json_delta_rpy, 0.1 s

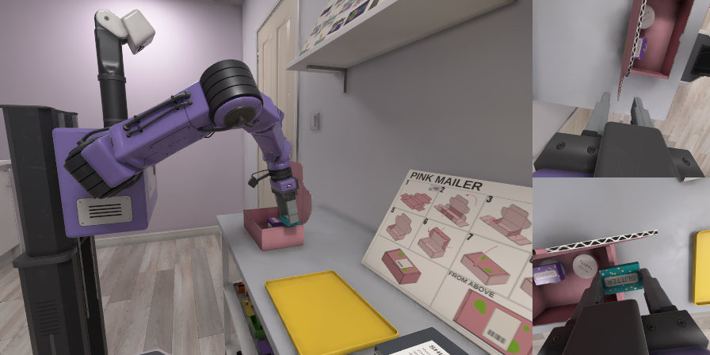R 526 -109 113, 21 0 -98, 0 -100 0, 61. L 583 167 231, 0 -14 -99, -100 0 0, 35. Base. Camera 212 -817 362, 32 93 -16, 95 -32 0

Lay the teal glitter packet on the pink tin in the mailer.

{"right": {"position": {"x": 2.6, "y": 15.0, "z": -0.6}, "grip": 0.58}}
